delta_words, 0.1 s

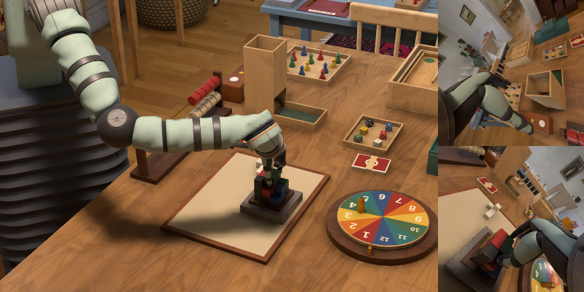R 84 945 1364, 0 100 0, 49 0 87, 26, tips 12 13 105, 12 64 106, 6 37 53. L 8 702 1844, 0 100 0, -96 0 -28, 81, tips 13 10 103, 18 -89 104, 3 -89 105. Base. Camera 1038, -2 53 85, 100 5 0

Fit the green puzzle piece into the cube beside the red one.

R up 12 away 1 tipaway 0 open 6t500498500i500503500m500499506 L right 0 tipaway 0 B500500500
